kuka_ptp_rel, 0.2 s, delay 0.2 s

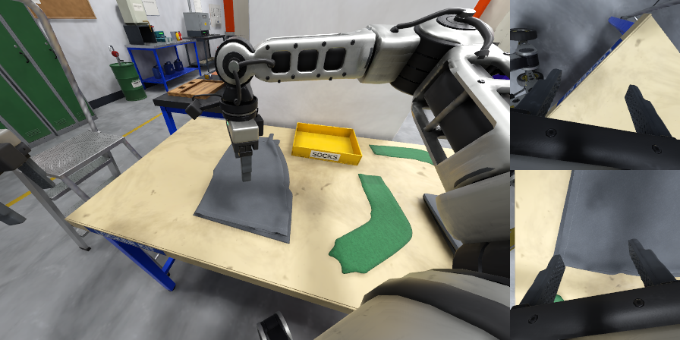R joints 112 38 -102 106 -73 87 -15, 417 -135 173, 0 1 -100, 99 -16 0, 79. L joints 88 49 -73 88 -92 106 119, 487 279 169, 0 -1 -100, 99 -17 0, 79. Torso joints 349. Base. Head -24 41. Camera 116 -34 430, 69 -31 -66, -41 -91 0

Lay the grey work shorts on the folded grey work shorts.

R: PTP_REL {A1 0.04, A2 0.15, A3 0.02, A4 0.04, A5 0.00, A6 0.07, A7 -0.10}
SET_base({forward 5.2, left -0.1, turn_left -5.39})
